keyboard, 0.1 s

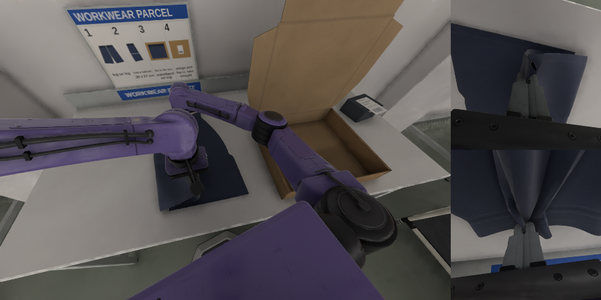R -201 509 586, -18 85 50, -94 0 -35, 4. L -93 416 190, 0 100 -1, -97 -1 -25, 4. Base. Head -26 54. Camera 542, 0 81 58, 100 0 0

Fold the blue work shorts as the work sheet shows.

R> z2 L> d12 f12 w2 x4
